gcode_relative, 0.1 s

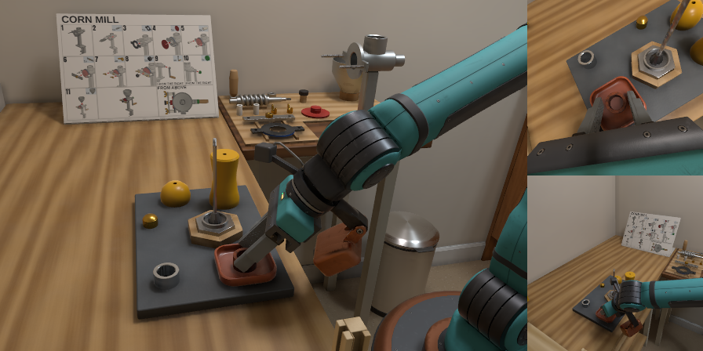R 635 125 49, 61 -13 -78, -21 -98 0, 43. Camera 697 670 454, -13 -88 -45, -99 13 4

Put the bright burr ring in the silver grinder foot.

G91 G1 X-5.9 Y1.0 Z10.4
